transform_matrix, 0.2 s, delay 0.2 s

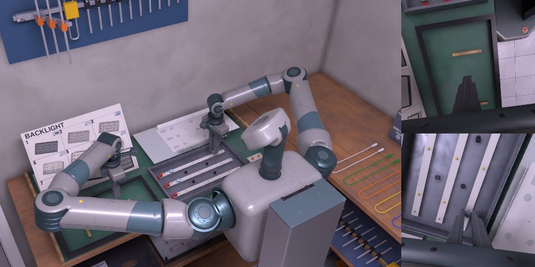R 584 -147 53, 0 0 -100, 98 19 0, 16. L 483 365 128, 0 0 -100, -100 -1 0, 0. Base. Camera -652 701 1393, 65 -41 -64, -51 -86 2
right matrix: -0.187 0.982 -0.001 0.584 0.982 0.187 -0.004 -0.147 -0.004 -0.001 -1.000 0.053; gripper: 0.016
left matrix: 0.006 -1.000 0.004 0.483 -1.000 -0.006 -0.001 0.365 0.001 -0.004 -1.000 0.128; gripper: 0.000
base: 0.000 0.000 0.000

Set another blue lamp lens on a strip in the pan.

right matrix: -0.187 0.982 0.001 0.583 0.982 0.187 -0.001 -0.145 -0.001 0.001 -1.000 0.044; gripper: 0.000
